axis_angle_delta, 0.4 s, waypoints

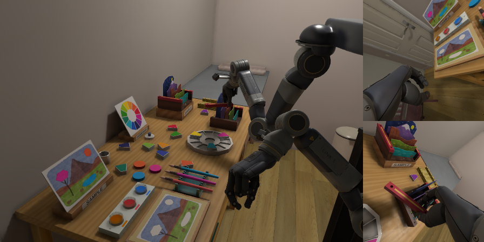R 226 -584 149, -11 0 -99, -1 -100 0, 13, tips 16 33 124, 24 61 125, 7 60 125, -10 43 55, -22 42 51. L 431 138 154, 9 38 -92, -100 0 -10, 12, tips 15 -33 125, 23 -60 126, 6 -61 125, -10 -40 66, -22 -39 60. Base. Camera 693 654 621, -17 -90 -41, -99 17 4

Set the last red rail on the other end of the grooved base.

right position: -2.3 1.0 -1.6; rotation: 0.00 0.00 -1.00 21.7; gripper: 0.0; thumb: 0.1 1.6 -0.5; index: -0.1 -0.6 -0.2; middle: -0.1 -1.0 -0.4; ring: 0.0 0.0 0.0; little: 0.0 0.0 0.0
left position: 0.0 0.0 0.0; gripper: 1.2; thumb: 0.0 0.0 0.0; index: 0.0 0.0 0.0; middle: 0.0 0.0 0.0; ring: 0.0 0.0 0.0; little: 0.1 0.0 -0.1
base: 0.0 0.0 0.0
